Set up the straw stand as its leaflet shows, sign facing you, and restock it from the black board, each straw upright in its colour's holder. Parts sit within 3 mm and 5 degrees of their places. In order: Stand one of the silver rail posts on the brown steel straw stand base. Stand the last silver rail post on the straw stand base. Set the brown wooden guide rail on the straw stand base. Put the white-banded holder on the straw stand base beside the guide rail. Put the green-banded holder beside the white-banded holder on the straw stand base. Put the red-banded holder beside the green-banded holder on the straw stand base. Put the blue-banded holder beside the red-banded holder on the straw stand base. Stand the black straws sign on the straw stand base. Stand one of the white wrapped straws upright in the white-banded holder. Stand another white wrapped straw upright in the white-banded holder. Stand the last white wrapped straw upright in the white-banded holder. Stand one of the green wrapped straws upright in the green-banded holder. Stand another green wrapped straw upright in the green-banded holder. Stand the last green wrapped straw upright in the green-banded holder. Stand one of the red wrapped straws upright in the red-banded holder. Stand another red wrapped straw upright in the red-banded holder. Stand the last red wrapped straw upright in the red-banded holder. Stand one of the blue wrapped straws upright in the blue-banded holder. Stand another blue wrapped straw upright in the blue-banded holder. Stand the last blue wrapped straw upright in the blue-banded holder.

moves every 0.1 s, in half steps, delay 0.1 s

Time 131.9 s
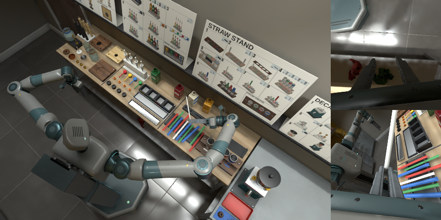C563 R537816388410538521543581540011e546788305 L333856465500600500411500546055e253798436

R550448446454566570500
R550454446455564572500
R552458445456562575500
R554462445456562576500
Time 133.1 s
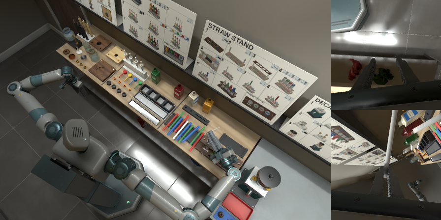C563 R563799362461492592433570478011e525815245 L333855465500600500411500546055e253798436

R539488447462554583500
R529494459464552583500
R518498474467548580500
R512502510476536564500
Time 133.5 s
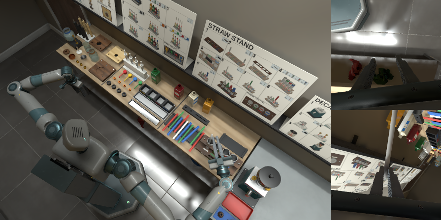C563 R570797354492502600405530492011e513811231 L333855465500600500411500546055e254797436

R506502544485524542500e505442504
R504504562
R503502559497504510500
R503502539
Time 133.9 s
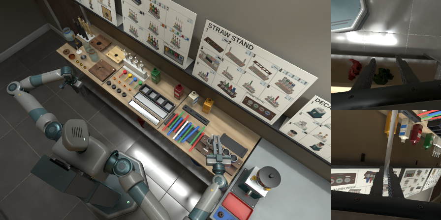C563 R572798358506513599400502506011e511800229 L333855465500600500411500546055e254797436

hold
hold
hold
hold
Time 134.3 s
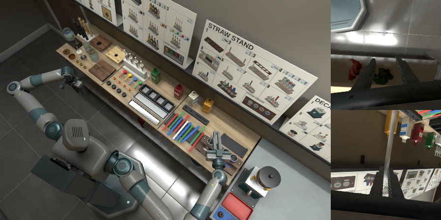C563 R572798363506513599400500507011e514799232 L333855465500600500411500546055e253797436

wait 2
R498516499
R498538501
R498568506498500501500
R499592510494500500500
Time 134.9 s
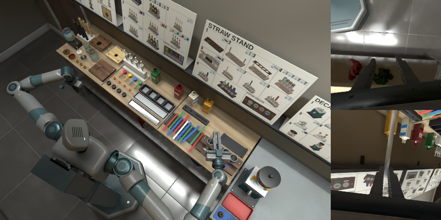C563 R572800363506513599400500506011e514800232 L333855465500600500411500546055e253797436

R500608515491500501500e510524509 Le500500500
R500614515492500500500
R498604512492500500500
R498588508
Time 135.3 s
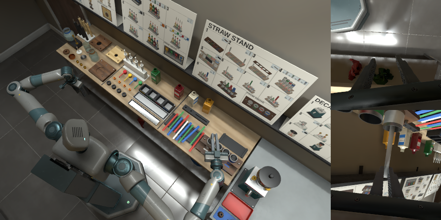C563 R572816365506516598400500506011e515803233 L333856465500600500411500546055e253797436

R497568503
R497550503
R499530502498500501500
hold
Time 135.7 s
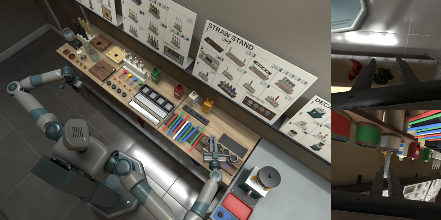C563 R572828367506519598400500506011e516807234 L333855465500600500411500546055e253797436

hold
hold
hold
R499498498501500498513
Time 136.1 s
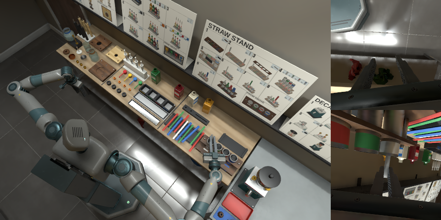C563 R573830367506520598400500506011e516807234 L333855465500600500411500546055e253797436

hold
hold
hold
R497482489
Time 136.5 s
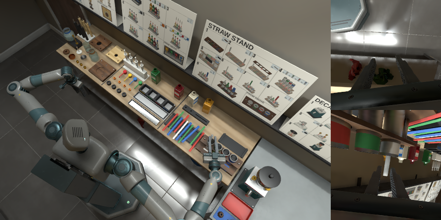C563 R573830367506519598400500506024e516807234 L333855465500600500411500546055e253797436

R497454470
R483432461498492493500e479480479
R458428466494474479500e486484485
R431448485488454463500
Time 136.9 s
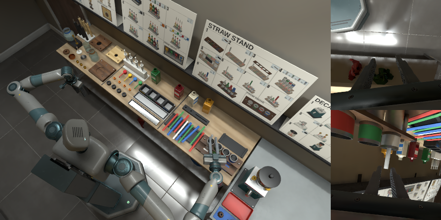C563 R572824363505520598400502505024e514805232 L333855465500600500411500546055e253797436

R414482507484436449500
R405514523481426440500
R403536531477420437500
R404552533476420436504
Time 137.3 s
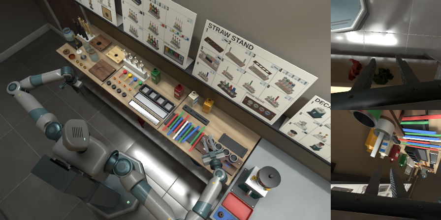C563 R559821364480530593408527471024e517803235 L333855465500600500411500546055e253797436

R407560532474418436500
R411566531474418436500
R413570530474418436500
R418572529474418436500
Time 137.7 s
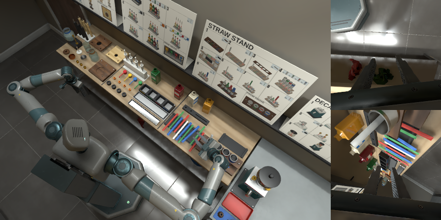C563 R544831369458553573443547433028e527801247 L333855465500600500411500546055e253797436

R420572528474418436500
R424570529474418436500
R429568528474418436500
R431566529474418436500
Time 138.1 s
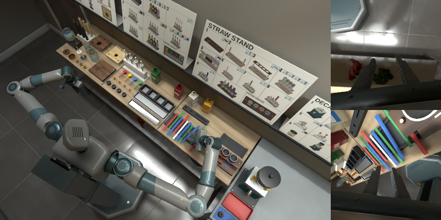C563 R532842374454578543495547412028e536801262 L333855465500600500411500546055e253797436

R434566530476420436500e545496635 Le504500501
R436564531476420436500e539492646
R438562531476420436500
R445554529476426441500
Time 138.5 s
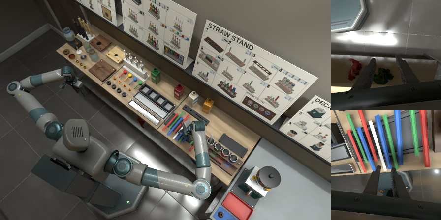C563 R522853379472595514547527416028e544801283 L333855465500600500411500546055e253797436

R454544526480438450500
R469530520486456464500
hold
hold
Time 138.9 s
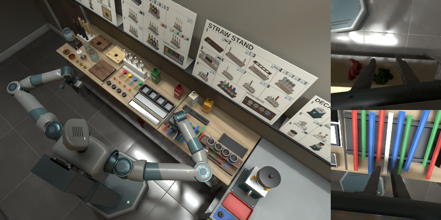C563 R515860383496600498576502435028e547800304 L333856465500600500411500546055e253797436

hold
hold
hold
R497520497500498500490
R495540496
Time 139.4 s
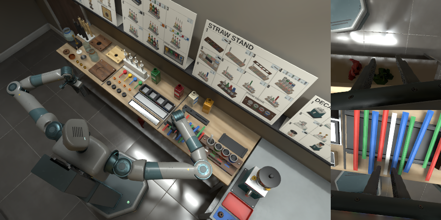C563 R515861384498600497578500437028e547800307 L333855465500600500411500546055e253797436

R495550494
R497546495
R497540497
R499534498
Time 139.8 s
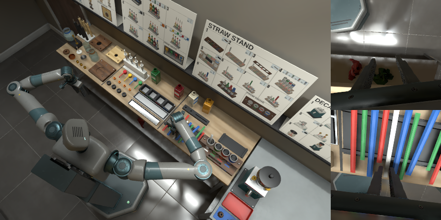C563 R514867383498600497578500438018e547803307 L333855465500600500411500546055e253797436

hold
R499512498502500501482
hold
hold
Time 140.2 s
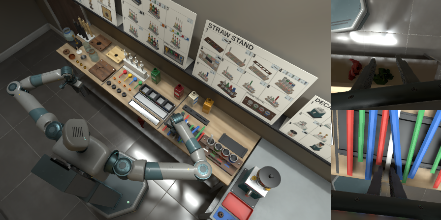C563 R514871383498600497578500438012e547804306 L333855465500600500411500546055e253797436

hold
R501494498
R501470498499502502500
R504440495503508505500
